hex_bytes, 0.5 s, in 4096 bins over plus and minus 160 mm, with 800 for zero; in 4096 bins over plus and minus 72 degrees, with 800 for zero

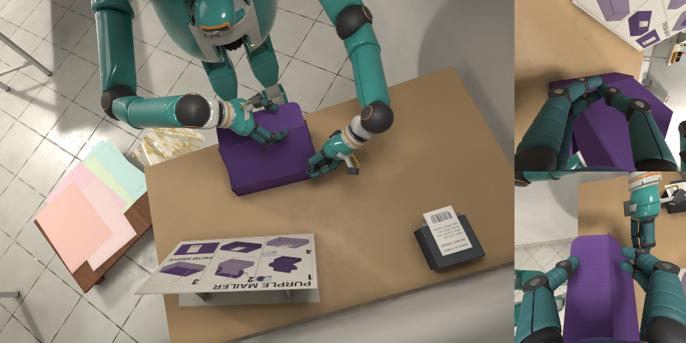R -89 754 391, 67 71 21, 22 7 -97, 60, tips 0 -39 146, 12 37 147, -12 37 146. L -10 881 296, -66 70 -26, -69 -70 -16, 0, tips 0 4 145, 12 -6 146, -12 -4 146. Base. Camera 1022, -17 93 32, 98 18 0

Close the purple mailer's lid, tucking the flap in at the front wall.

7FC83480E80A8007FD8648008008008008008008008008007F480180C7F87F27F9FFF800800800800800800800800800800800800
